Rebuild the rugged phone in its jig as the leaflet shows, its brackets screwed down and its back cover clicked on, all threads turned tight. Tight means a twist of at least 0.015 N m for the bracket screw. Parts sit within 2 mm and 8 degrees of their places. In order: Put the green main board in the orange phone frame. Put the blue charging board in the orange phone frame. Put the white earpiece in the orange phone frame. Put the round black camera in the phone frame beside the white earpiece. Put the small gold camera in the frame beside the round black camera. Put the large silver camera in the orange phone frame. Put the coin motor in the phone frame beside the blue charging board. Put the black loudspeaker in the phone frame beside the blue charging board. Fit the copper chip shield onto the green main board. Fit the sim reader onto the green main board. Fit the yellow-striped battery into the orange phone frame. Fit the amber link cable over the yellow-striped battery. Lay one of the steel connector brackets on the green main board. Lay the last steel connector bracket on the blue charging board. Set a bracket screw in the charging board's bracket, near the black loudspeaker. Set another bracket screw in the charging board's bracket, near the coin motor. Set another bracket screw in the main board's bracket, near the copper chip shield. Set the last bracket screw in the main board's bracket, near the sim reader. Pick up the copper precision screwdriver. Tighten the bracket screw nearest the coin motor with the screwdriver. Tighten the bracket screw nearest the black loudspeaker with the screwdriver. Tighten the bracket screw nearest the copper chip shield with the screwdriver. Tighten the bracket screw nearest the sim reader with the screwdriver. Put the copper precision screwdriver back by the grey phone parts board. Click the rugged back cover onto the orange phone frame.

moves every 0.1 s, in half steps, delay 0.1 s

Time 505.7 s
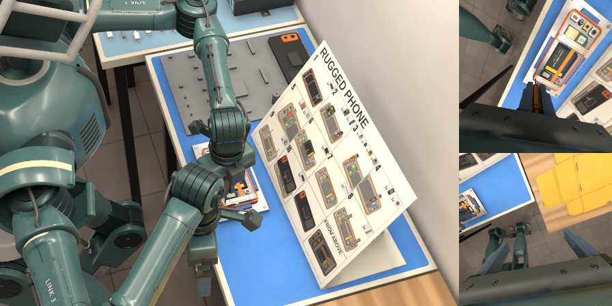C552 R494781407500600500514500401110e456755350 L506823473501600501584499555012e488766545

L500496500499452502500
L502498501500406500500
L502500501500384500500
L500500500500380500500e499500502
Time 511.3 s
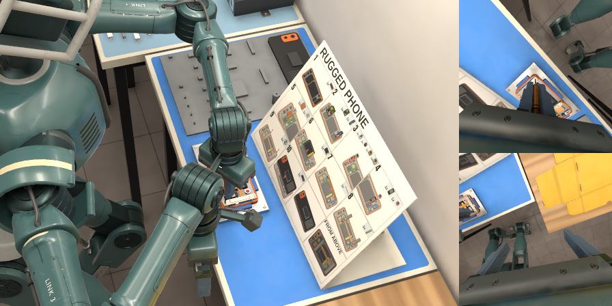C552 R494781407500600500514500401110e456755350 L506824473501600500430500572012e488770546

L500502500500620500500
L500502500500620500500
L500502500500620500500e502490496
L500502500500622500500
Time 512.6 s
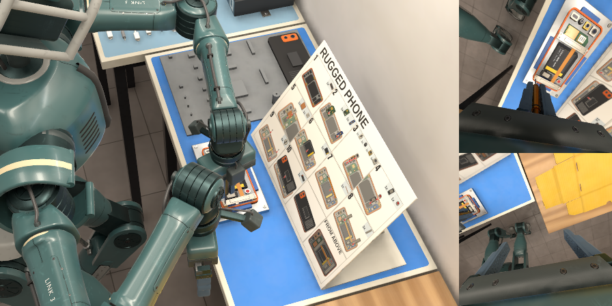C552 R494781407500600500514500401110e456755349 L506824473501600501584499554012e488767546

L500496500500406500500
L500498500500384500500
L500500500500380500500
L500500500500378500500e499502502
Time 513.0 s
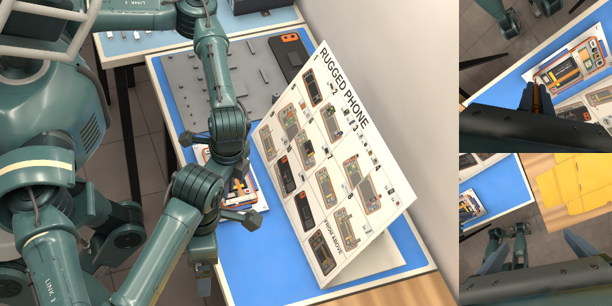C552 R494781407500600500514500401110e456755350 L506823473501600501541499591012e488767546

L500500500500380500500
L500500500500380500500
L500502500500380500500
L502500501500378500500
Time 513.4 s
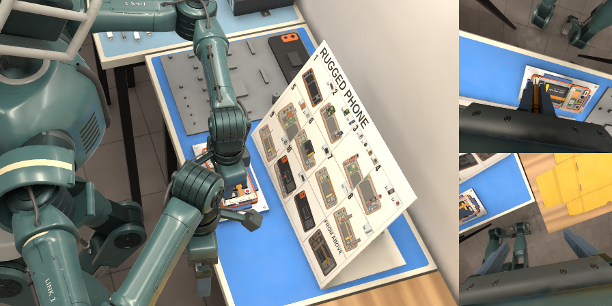C552 R494781407500600500514500401110e456755350 L506823473501600501455500589012e488768546

L500500500500380500500e499504502
L500500500500380500500
L500498500500380500500
L500500500500378500500
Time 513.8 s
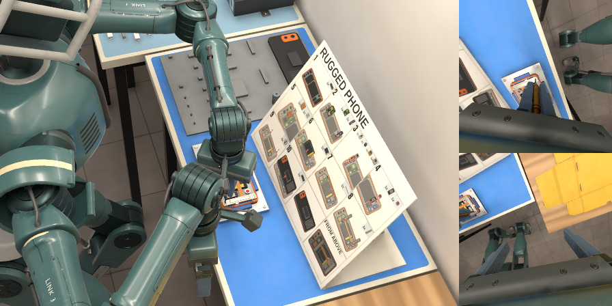C552 R494781407500600500514500401110e456755350 L506823473501600500402501521012e488770546

L500500500500378500500
L498500499500380500500e499510497
L498500499500380500500
L500500500500378500500
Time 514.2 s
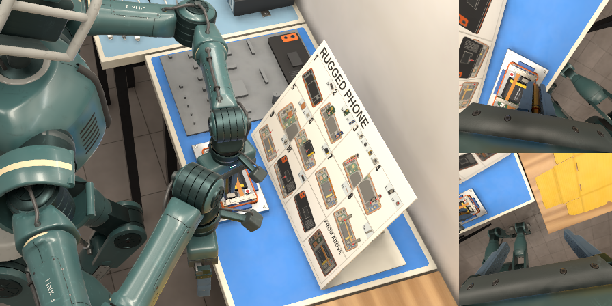C552 R494781407500600500514500401110e456755350 L506823473501600500422501437012e487773545

L500500500500378500500e498510499
L500500500500378500500
L501500498500378500500
L500500500500378500500
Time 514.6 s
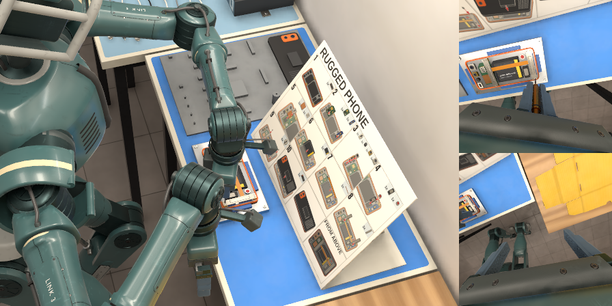C552 R494781407500600500514500401110e456755350 L506823473501600501512501401012e487776545

L500500500500378500500e496514498
L500500500500378500500
L500500500500380500500
L500500500500378500500
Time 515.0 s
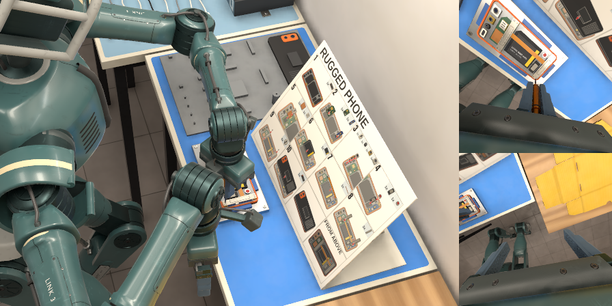C552 R494781407500600500514500401110e456755350 L506823473500600501585500447012e486780544

L500500500501388498500
L500504500501428498500
L500508500500472500500
hold
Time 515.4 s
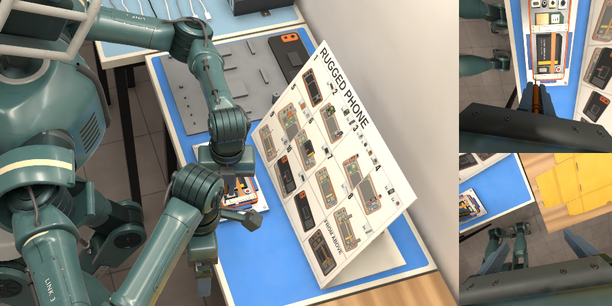C552 R494781407500600500514500401110e456755350 L506823473501600501600499507012e485783543

L500504500
hold
hold
L500504500500550500500
L500504500500600500500
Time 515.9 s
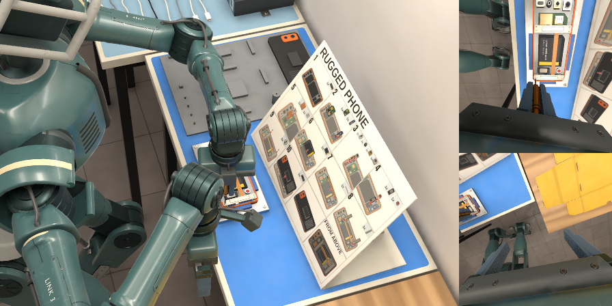C552 R494781407500600500514500401110e456755350 L506824473501600501600499497012e485783543

L500504500500622500500
L500504500500622500500
L500504500500624500500
L500504500500618500500
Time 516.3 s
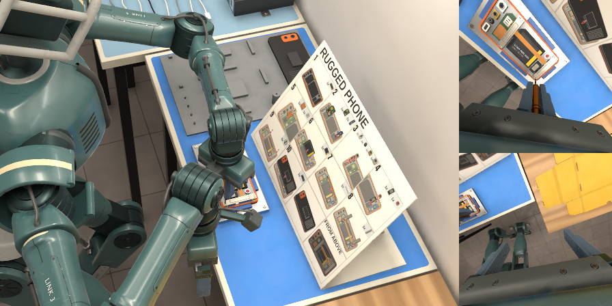C552 R494781407500600500514500401110e456755350 L506824473501600501570500428012e486781544

L500504500500592500500
L500504500500560500500
L500504500500546500500e504488502
L500504500500542500500
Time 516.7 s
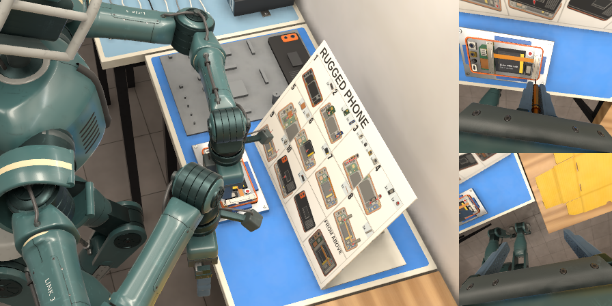C552 R494781407500600500514500401110e456755350 L506824473501600500514500401012e487778545

L500504500500542500500
L500504500500548500500
L500504500500576500500
L500504500500606500500
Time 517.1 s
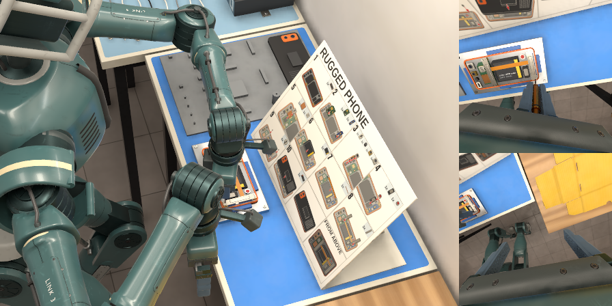C552 R494781407500600500514500401110e456755350 L506824473501600500484500401012e487776545

L500504500500620500500
L500504500500616500500e503482503
L500504500500592500500
L500504500500562500500
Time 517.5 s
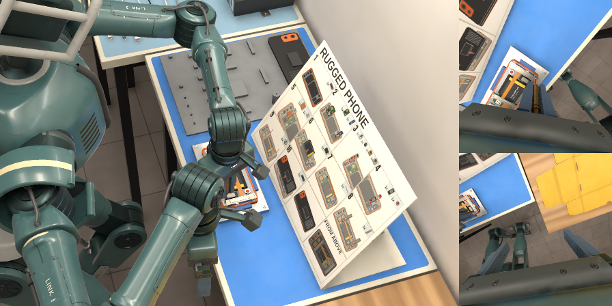C552 R494781407500600500514500401110e456755350 L506824473501600500417501444012e487774546

L500504500500546500500
L500504500500542500500
L500504500500542500500
L500504500500548500500
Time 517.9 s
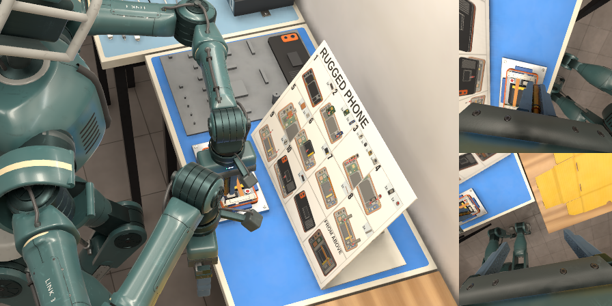C552 R494781407500600500514500401110e456755350 L506824473501600500404501474012e488772546

L500504500500576500500
L500504500500600500500
L500504500500586500500
L500504500500562500500e501490503
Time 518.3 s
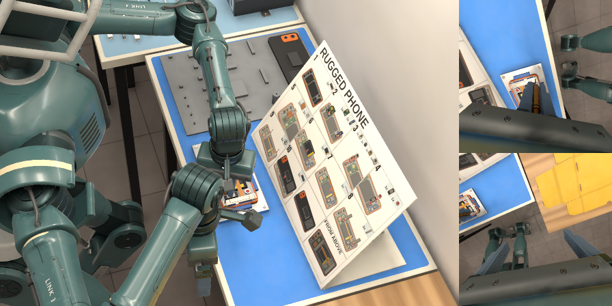C552 R494781407500600500514500401110e456755350 L506824473501600500404501529012e488772546

L500504500500546500500
L500502500500542500500
L500502500500542500500
L500502500500546500500
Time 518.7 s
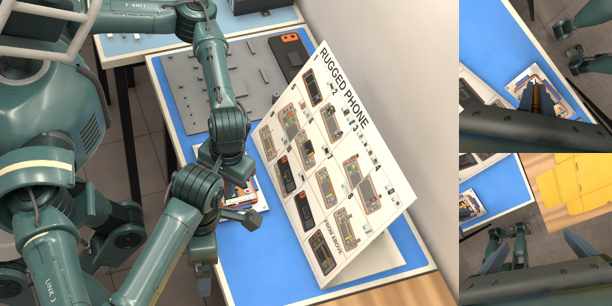C552 R494781407500600500514500401110e456755350 L506824473501600500422501562012e488770546

L500502500500574500500
L500502500500598500500
L500502500500584500500
L500502500500558500500e502490496
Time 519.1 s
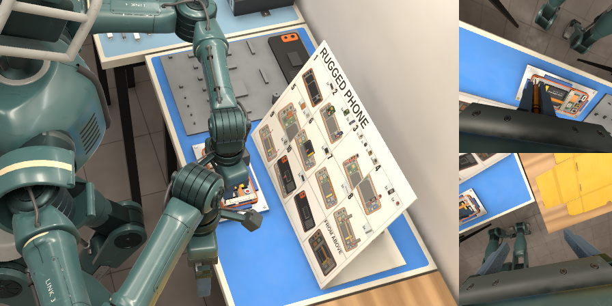C552 R494781407500600500514500401110e456755350 L506824473501600500464500593012e488769546

L500500500500474500500
hold
hold
hold
